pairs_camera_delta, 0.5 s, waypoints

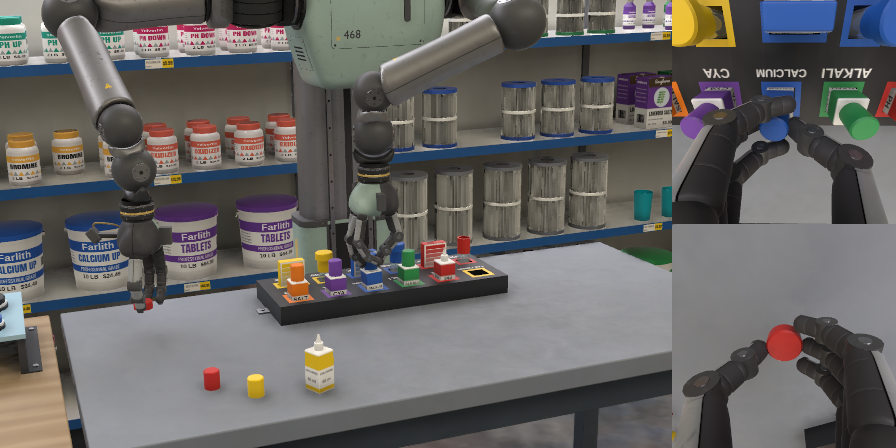R -341 132 1698, 3 97 24, 7 -24 97, 30, tips 0 -24 145, 23 18 146, 0 23 147, -23 19 146. L 72 62 1789, 2 97 25, 97 -8 24, 16, tips 0 10 142, 23 1 140, 0 -24 148, -23 0 140. Base. Camera 608, -3 -97 -25

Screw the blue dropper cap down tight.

R: position x=+0 y=+0 z=+0 grip=-15 thumb thumb_x=+0 thumb_y=+3 thumb_z=-1 index index_x=+0 index_y=+0 index_z=+0 middle middle_x=+0 middle_y=-5 middle_z=-1 ring ring_x=+0 ring_y=+0 ring_z=+0 | L: position x=-1 y=+1 z=-1 rotation rx=+1.9 ry=+65.4 rz=+16.6 grip=-15 thumb thumb_x=+0 thumb_y=-15 thumb_z=-7 index index_x=+0 index_y=-1 index_z=+2 middle middle_x=+0 middle_y=+26 middle_z=-8 ring ring_x=+0 ring_y=-1 ring_z=+2 | base forward=+0 left=+0 turn_left=+0.0
